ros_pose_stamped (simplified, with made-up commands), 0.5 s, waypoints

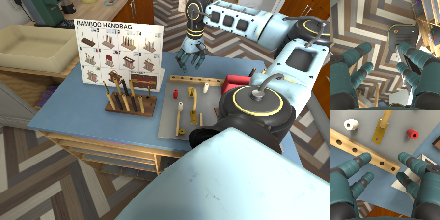R 356 -539 156, 1 0 -100, 45 89 1, 40, tips 19 -28 131, 19 28 131, -19 28 131, -19 -28 131. L 342 279 370, 0 0 -100, 0 -100 0, 40, tips 19 28 131, 19 -28 131, -19 -28 131, -19 28 131. Base. Head -51 54. Camera 98 -57 566, 37 -45 -81, -77 -63 0
right_pose: {position: {x: 0.3563, y: -0.5390, z: 0.1564}, orientation: {x: 0.233, y: 0.973, z: 0.003, w: 0.004}}
right_gripper: {position: 0.0395}
right_thumb: {thumb_x: 0.0187, thumb_y: -0.0281, thumb_z: 0.1309}
right_index: {index_x: 0.0186, index_y: 0.0276, index_z: 0.1309}
right_middle: {middle_x: -0.0186, middle_y: 0.0276, middle_z: 0.1310}
right_ring: {ring_x: -0.0186, ring_y: -0.0276, ring_z: 0.1311}
left_pose: {position: {x: 0.3423, y: 0.2788, z: 0.3703}, orientation: {x: -1.000, y: -0.001, z: 0.000, w: 0.000}}
left_gripper: {position: 0.0401}
left_thumb: {thumb_x: 0.0186, thumb_y: 0.0282, thumb_z: 0.1311}
left_index: {index_x: 0.0186, index_y: -0.0281, index_z: 0.1311}
left_middle: {middle_x: -0.0186, middle_y: -0.0281, middle_z: 0.1311}
left_ring: {ring_x: -0.0186, ring_y: 0.0282, ring_z: 0.1311}
base: {forward: 0.0000, left: 0.0000, turn_left: 0.000}
head: {pan: -0.883, tilt: 0.944}

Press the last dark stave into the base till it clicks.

right_pose: {position: {x: 0.2118, y: -0.6929, z: 0.1554}, orientation: {x: 0.233, y: 0.973, z: -0.004, w: -0.001}}
right_gripper: {position: 0.0394}
right_index: {index_x: 0.0186, index_y: 0.0275, index_z: 0.1308}
right_middle: {middle_x: -0.0186, middle_y: 0.0279, middle_z: 0.1310}
right_ring: {ring_x: -0.0186, ring_y: -0.0270, ring_z: 0.1308}
left_pose: {position: {x: 0.3425, y: 0.2786, z: 0.3702}, orientation: {x: -1.000, y: -0.001, z: 0.000, w: 0.001}}
left_gripper: {position: 0.0402}
left_thumb: {thumb_x: 0.0186, thumb_y: 0.0276, thumb_z: 0.1313}
left_index: {index_x: 0.0186, index_y: -0.0276, index_z: 0.1316}
left_middle: {middle_x: -0.0186, middle_y: -0.0276, middle_z: 0.1316}
left_ring: {ring_x: -0.0186, ring_y: 0.0276, ring_z: 0.1315}
base: {forward: 0.0001, left: 0.0000, turn_left: 0.000}
